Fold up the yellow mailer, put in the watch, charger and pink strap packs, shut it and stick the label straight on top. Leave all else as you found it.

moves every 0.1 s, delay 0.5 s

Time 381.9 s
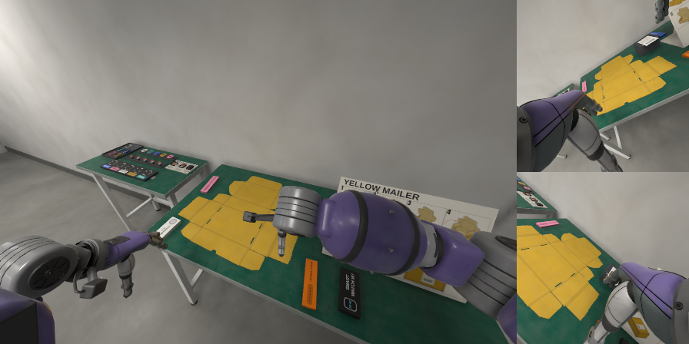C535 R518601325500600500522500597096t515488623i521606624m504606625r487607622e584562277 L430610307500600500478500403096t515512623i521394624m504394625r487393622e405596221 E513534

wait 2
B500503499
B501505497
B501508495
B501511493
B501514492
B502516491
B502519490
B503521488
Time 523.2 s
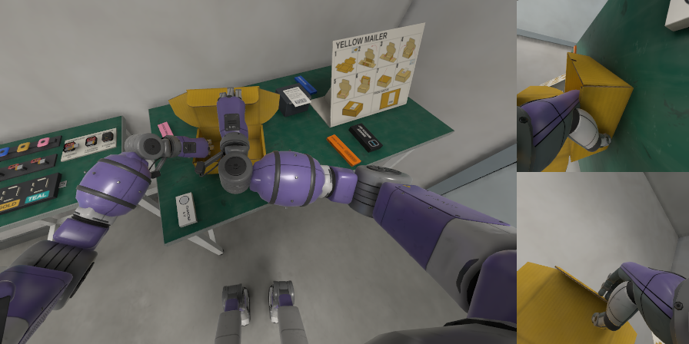C560 R480577348493556583495417556032t515523624i521570625m504571625r488571622e560579288 L446628352488573567401487496007t514464624i521443625m504442625r488446621e410587251 E496559

hold
Lt500496499i500502499r500501500
Lt500497499m500499500r501500500
R499500501 Li500501500r501500500
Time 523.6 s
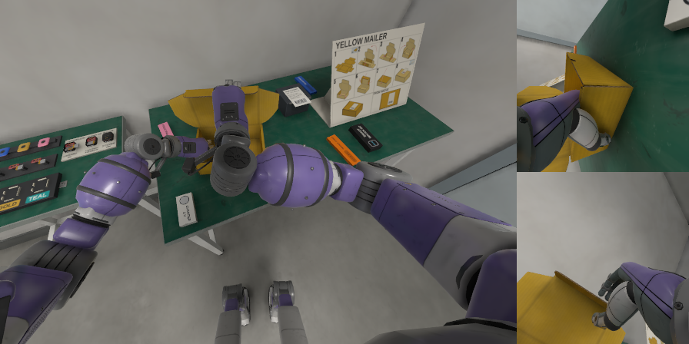C560 R481571340494564576495423564032t515523624i521570625m504570625r488571622e559579288 L446628352488573567401488496006t515464624i521443625m504443624r488446621e410587251 E496559

Lr500501500
R499500501 Li500503499r499500500
Lt500496499
Lr500501500
R501500501500501500500t500497500i500503500m500502500r500502500 Lr500501500
R511504502498504501500t500492500i500508500m500508500r500508500 Lt500499500i500501500
R524509504496507503500t500487500i500513500m500513500r500513500 L500502499t500501500i500499500r500499500
R539514507493511505500t500483500i500516500m500517500r500515500e522504491 Lt500502500i500499500m500498500r500498500
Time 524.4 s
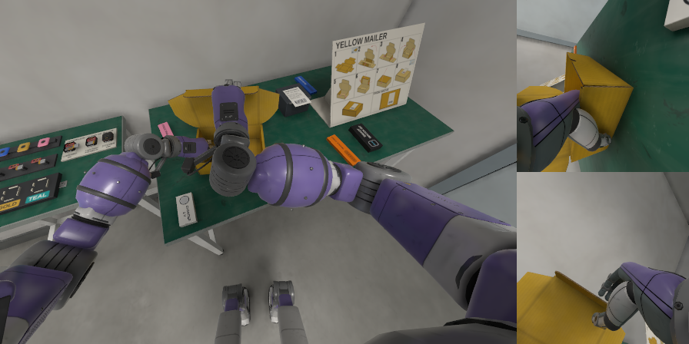C560 R480571341494564576495423564032t515523624i521570625m504570625r488571622e558579288 L446628352488573567401488496008t514465625i521443625m504441625r487446622e410587251 E496559

R551518510491514506500t500485500i500514500m500514500r500514500e527503489 Lt500499500i499500500m500501500r500499500
R559520512490516507500e531502487 L499501499t500500499i500499500m500499500r500499500
R562522513490517507500e533502484 L499500499t500502500i500498500m500499500r500498500
R563522514490517507500e532499484 L499500499t500506500i500494500m500495500r500492500
R563522515490517508500e531497485 L500499499t500502500i500497500m500498500r500493500
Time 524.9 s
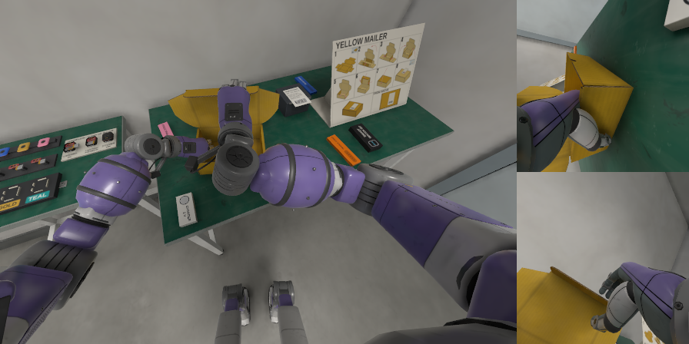C560 R487574342497567574501426567051t515514624i521580625m504580625r488581622e563580286 L447628352488573567401488496010t514466625i521442625m504441625r487446622e410587251 E496559

R563521516489517508500e528496486 L500497498t500506500i500494500m500494500r500490500
R563521517489518508500e525495487 L500492497t501509500i500490500m500490500r500489500
R562521517489518507500e521493490 L501474493t501514500i500486500m500485500r500486500
R561522518488518507500e518493493 L501457487500500499500t501500500i499500500m500499500r500499500
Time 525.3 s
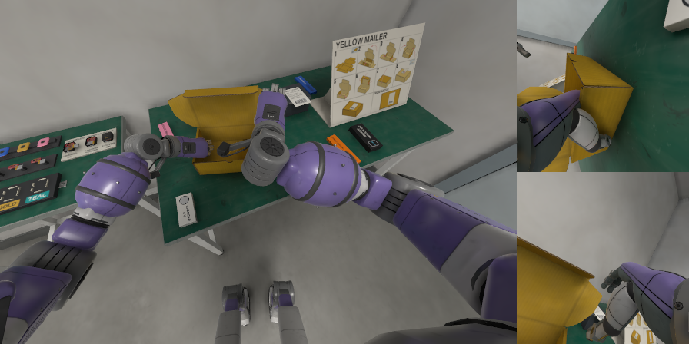C560 R515584347506578562527439574075t515501624i521591625m503592625r488592622e576581279 L446628352488573567401487496014t514468625i521439625m504439625r487442622e410587250 E496559

R561522518488517507500e515492495 L500452476496497497500t500501500i500499500m500499500r500499500
R562522518487518507500e512492498 L499460464490495494500t500504500i500496500m500496500r500495500
R563522518488518507500e509491501 L497477451482492490500t500513500i500487500m500487500r500487500
R563522519488517507500 L496492441475489487500t500517500i500484500m500484500r500485500
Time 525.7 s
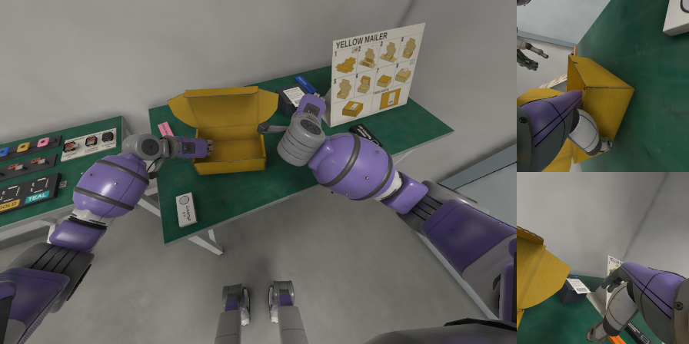C560 R538592352509586549549453573075t515501624i521591625m503592625r488592622e587578274 L446626351488573568401487496030t515476625i521431626m504431625r487431622e408586249 E496559

R562521519488516506500 L495505438473488488500i500487500m500488500r500487500
R561522518488516506500 L495513438472488491500m500493500
R560522518489516506500 L495518440473489493500
R555520517490515505500 L495519444475490494500e491492469
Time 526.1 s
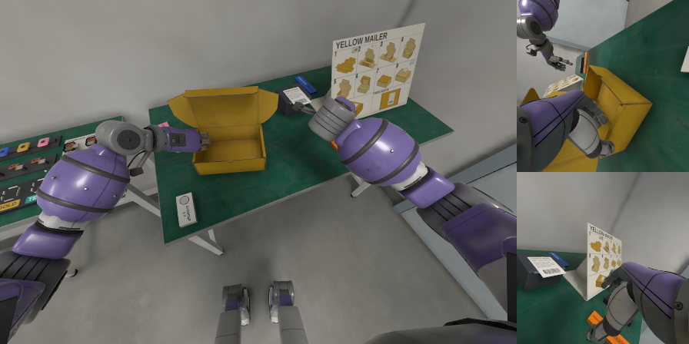C560 R567603360509596528573474563075t515501624i521592625m503592625r488592622e592575273 L446608335490582557401495491046t515483625i521423626m504422625r487422622e399581243 E496559

R543515513492511504500 L496516456481492495500
R532511510494508503500 L497512467485493497500
R516507505497504501500 L498507483491496499500
hold
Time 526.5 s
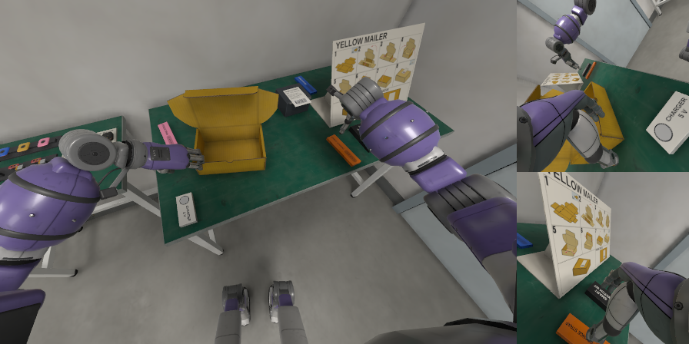C560 R589611366505599511586490549075t515501624i521592625m503592625r488592622e592571278 L445611312495596526403502477070t515495625i521410626m504411625r487410622e393577230 E496559

R500500501 L500501499
hold
R500501501 L500502500
R504508502500501500500 L500514500
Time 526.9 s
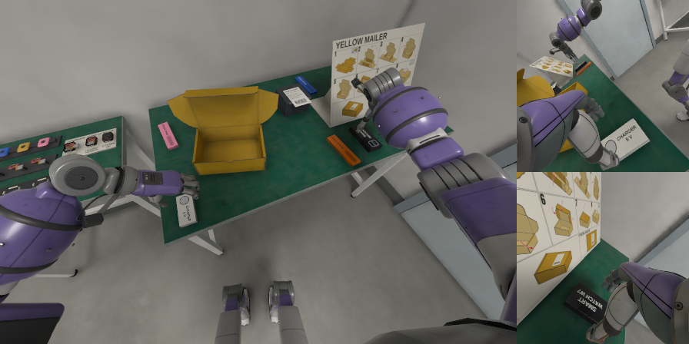C560 R605617370499600500593501536075t515501624i521592625m503592625r488592622e587567285 L443617295499600501406500466071t515496625i521410626m504410625r487409622e391575222 E496559

R508516505 L499528499t500499500i500501500m500502500r500501500
R507523505500501500500 L499533497t500494500i500506500m500508500r500507500
R504526503t500503500i500498500m501498500r500499500 L499530498t500489500i500510500m500512500r500511500
R501524500t500508500i500492500m501492500r500493500 L500518499t500490500i500510500m500512500r500511500
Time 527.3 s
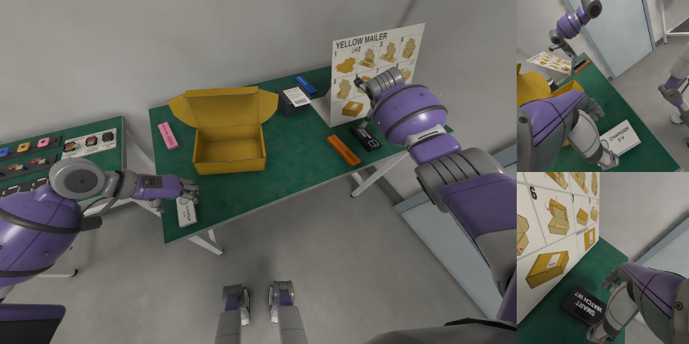C560 R606617370500600500593500536075t515501624i521592625m503592625r488592622e587567285 L443617294499600500406499465071t515496625i521410626m504410625r487409622e391575222 E496559

R500519500t500512500i500488500m500488500r500489500 L500508499t500490500i500511500m500507500r500511500
R499511500t500512500i500488500m500488500r500489500 L499503499t500501500i500501500m500501500r500505500
R500504500t500501500i500501500m500502500r500496500 Lt500496499i500504499m500502499r500504499
Rt500502500i500502500m500503500 Lt501491499i500506499m500502499
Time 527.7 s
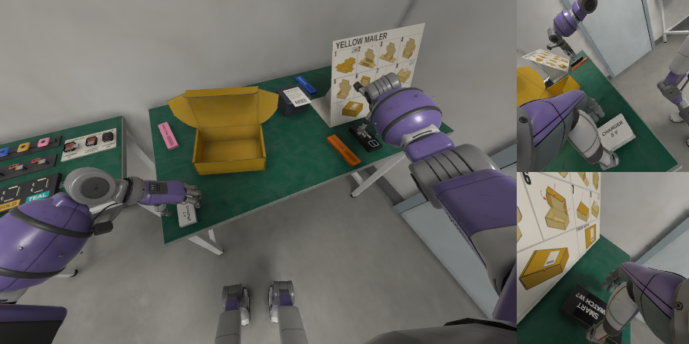C560 R608624372499600500594501535075t515501624i521591625m503592625r488592622e583567288 L443628293499600500406499465064t515493625i521413626m504415625r487413622e394578219 E496559

Rt501506500i500499500m500502500 Lt501490498i500508499m500503499
Rt501512499i500494500m500496500r500497500 Lt501489499i500509500m500504500
Ri500493500r500495500 L499503500500500500500t500489499m500505500
Rt501511499i500492500m500495500r500494500 Lt499491499i500509499m500506499
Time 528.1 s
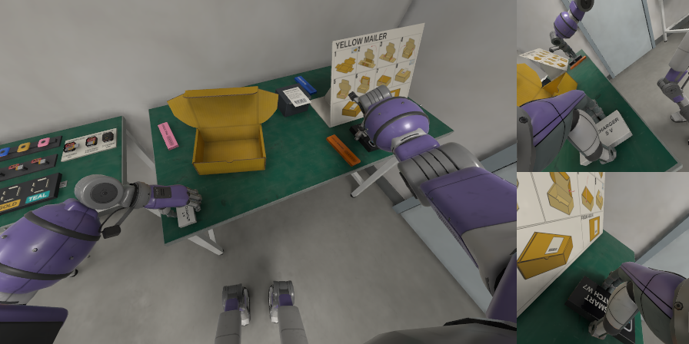C560 R609630372500600500594500535054t515512624i521581626m504581625r488581622e581568289 L443631293500600500406500465051t515487625i521419626m504422625r487424622e394579219 E496559

Rt500511499i500492499m500495499r500498499 L498502499
Rr500498499 L499496500t498490499m500507499r501503500
R499501500 L499489500
R499496500 L500480501
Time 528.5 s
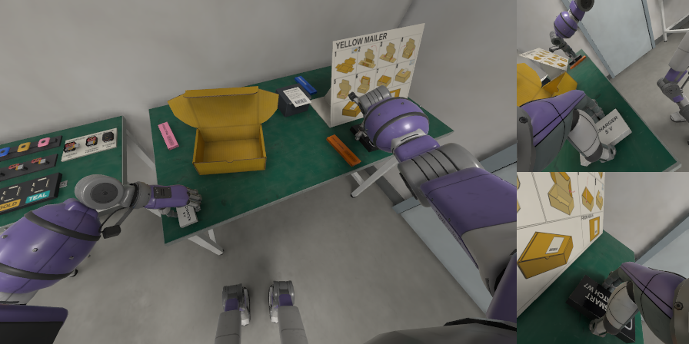C560 R609630372500600500594500535052t515514624i521581626m504582625r488580622e581568289 L443631293500600500406500465046t516483624i521421626m504423625r487424621e394579219 E496559

R499488500 L500477500i500504500m501505499
R501480500 L500484500
R501477500e511494498
R500483500 L500499500
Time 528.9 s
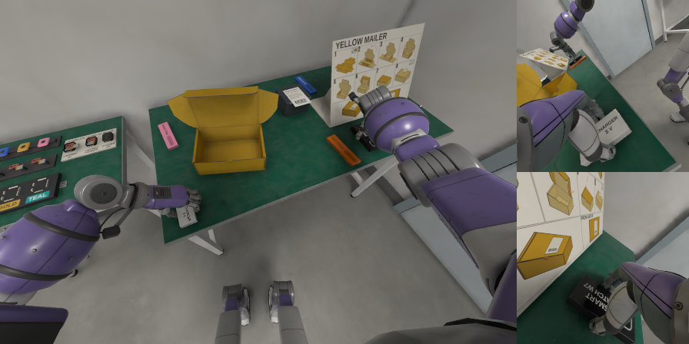C560 R609630372500600500594500535051t515514624i521580625m504580625r487580622e581568288 L443629293500600500406500465045t515484624i521424625m504425625r488425622e394578219 E496559

hold
hold
hold
hold
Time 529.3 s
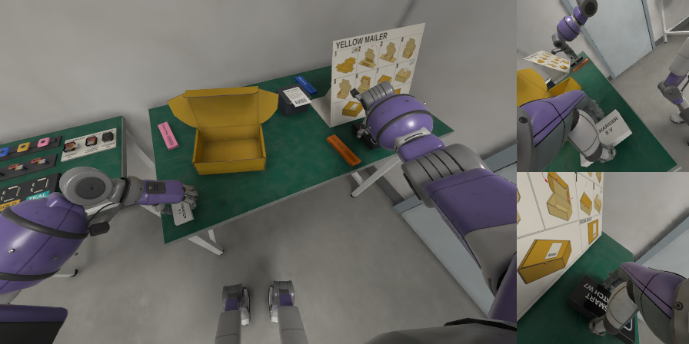C560 R608624372500600500594500535051t515514625i521580625m504580625r487579621e584567287 L443622293500600500406500465045t515485624i521424625m504425625r488425622e391576220 E496559

R486498497500496500500
R470495495500492500500
R452492491501487501500t499512499m500497500r500499500
R442490490501483502500
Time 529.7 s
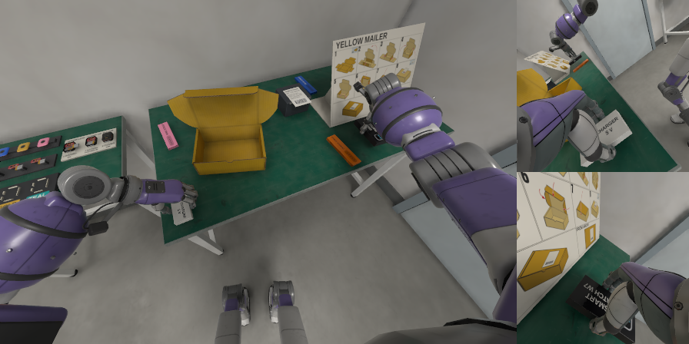C560 R609622372500600500594500535051t515514625i521580625m504580625r487579621e585566287 L443622293500600500406500465045t515485624i521424625m504425625r488425622e391576220 E496559

R434489488500481502500e503510488
R431488488500480502500e498507494
R431489488499480502500e494507498 Le502503499
R428489488500479502500e489508501
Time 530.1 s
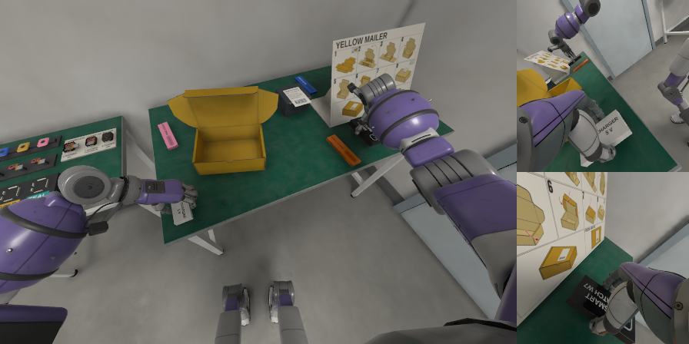C560 R598620370500600501590500544051t515514625i521580625m504580625r487579621e587570283 L443622293500600500406500465045t515485624i521424625m504425625r488425622e391576220 E496559

R430488488500480502500e487507504
R430487488501479502500e484506505
R432489488501480502500e481506507
R431489488502480501500e478505508
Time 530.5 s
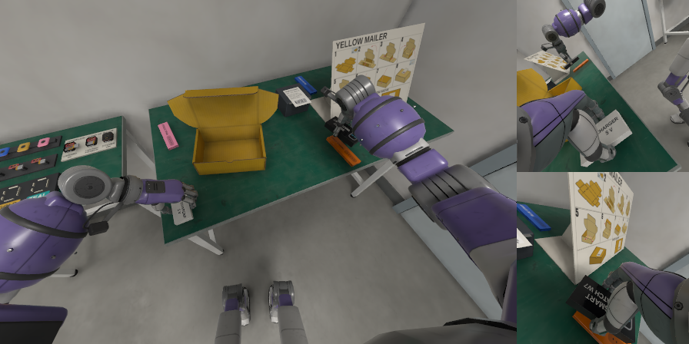C560 R570615365497600501574502567051t515514625i521580625m504580625r487580622e586574280 L443622293500600500406500465045t515485624i521424625m504425625r488425622e392576220 E496559

R431490488502480501500e475504510
R431490488502480500500e471502512
R430492488501481499500e467501513
R428493488501480498500e463499514
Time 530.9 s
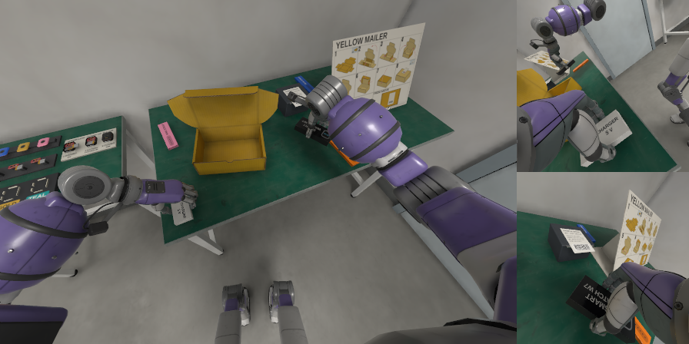C560 R541610360495600501552502586051t515514625i521580625m504580625r487580622e580576282 L443622293500600500406500465045t515485624i521424625m504425625r488425622e392576220 E496559

R430496489500481498500e460497513
R431499489499481498500e458495511
R434506490499482498500e457495508
R441515491499485497500e461497504
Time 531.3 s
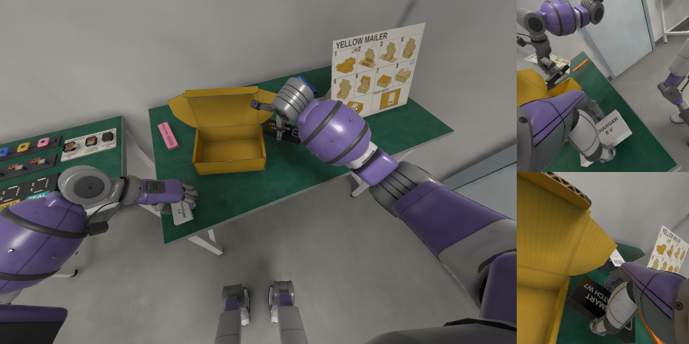C560 R512607355495600502525499597051t515514625i521580625m504580625r487580622e568578287 L443622293500600500406500465045t515485624i521424625m504425625r488425622e392576220 E496559

R464530495500491498500
R484542498500496500500
R497545499
R501537500500500501500
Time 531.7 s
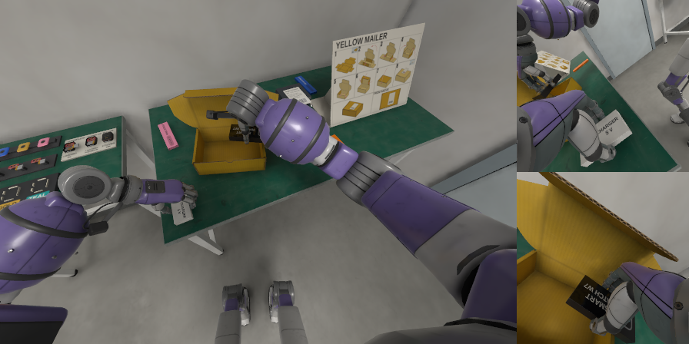C560 R484607351498600501498499600051t515514625i521580625m504580625r487580622e551576291 L443622293500600500406500465045t515485624i521424625m504425625r488425622e392576220 E496559

R501527500
R501520500t501509499i499495500m500497500
R501510500t500503500i500498500m500499500r500499500
Rt500499500i500501500m500501500r500501500
